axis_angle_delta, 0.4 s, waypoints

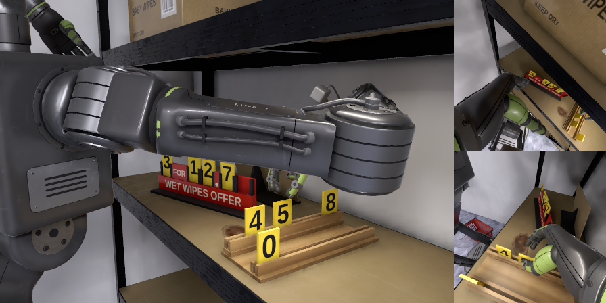R 375 -304 112, -44 17 -88, 36 93 0, 30, tips 15 25 124, 24 69 125, 7 70 125, -10 40 66, -21 39 60. L 271 154 385, 15 -76 -63, -75 -50 43, 96, tips 15 12 123, 21 -106 124, 4 -106 125, -13 -107 122, -28 -104 102. Base. Camera -258 -628 318, 79 58 -18, 59 -81 -1

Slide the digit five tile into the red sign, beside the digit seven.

right position: 0.0 -0.1 -3.1; rotation: -0.76 0.24 -0.61 0.9; gripper: 1.7; thumb: 0.0 0.6 0.0; index: 0.0 -0.8 0.0; middle: 0.0 -0.8 0.0; ring: 0.0 0.0 0.0; little: 0.1 0.0 -0.1
left position: 0.0 0.0 0.0; rotation: -0.15 -0.99 0.02 0.1
base: 0.0 0.0 0.0
